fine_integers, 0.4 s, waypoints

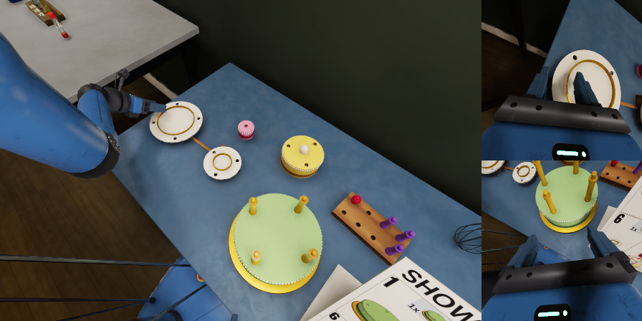R 227 -90 190, 42 57 -71, 81 -59 0, 94. L 231 658 49, 70 20 -69, 46 -86 21, 50. Base. Camera 224 -34 669, 23 46 -86, 88 -48 -2
22718,-9013,18993,-23389,-11831,-9657,9400,23115,65757,4877,27631,8185,12378,5010,0,0,0

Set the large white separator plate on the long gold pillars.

22756,-9032,19042,-23472,-11722,-9697,9400,23121,65771,4251,27644,8199,12359,1315,-53,61,1
